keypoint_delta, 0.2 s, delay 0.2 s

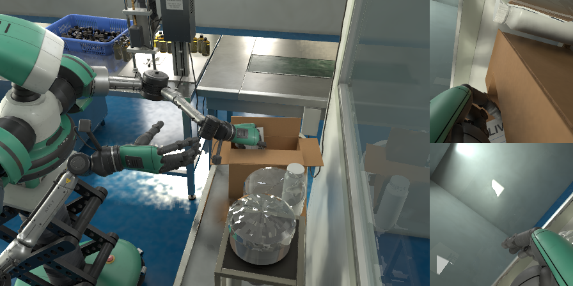R -95 532 736, 66 -5 75, 75 -2 -66, 96, tips 15 -12 123, 21 106 124, 4 106 125, -13 107 122, -28 104 102. L 127 849 1091, 27 78 56, -96 20 18, 37, tips 16 -11 124, 15 -82 125, 6 -44 66, -10 -41 59, -21 -40 54. Camera 1736, -1 61 80, 100 1 0

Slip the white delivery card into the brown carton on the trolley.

R500500500 L500500500489502502511497498t499508500i500490500m500500507r500501504l501502503
